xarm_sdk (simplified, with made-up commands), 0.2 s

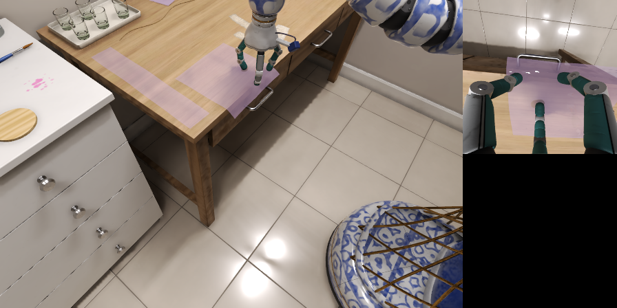R 748 84 764, 1 0 -100, 40 91 1, 66, tips 0 -41 146, 36 20 147, -35 20 146. Camera 412 639 1289, 34 -45 -83, -78 -62 2
arm.set_servo_cartesian([748.0, 84.0, 764.4, 179.5, 0.7, 156.2])
arm.set_gripper_position(394)
arm.move_thumb(0.0, -40.8, 146.4)
arm.move_index(35.8, 20.3, 146.7)
arm.move_middle(-35.5, 20.4, 146.5)

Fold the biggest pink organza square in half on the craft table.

arm.set_servo_cartesian([746.7, 84.1, 775.7, 179.3, 1.1, 155.1])
arm.set_gripper_position(397)
arm.move_thumb(0.0, -41.9, 146.6)
arm.move_index(35.4, 20.2, 146.7)
arm.move_middle(-35.7, 20.1, 146.9)
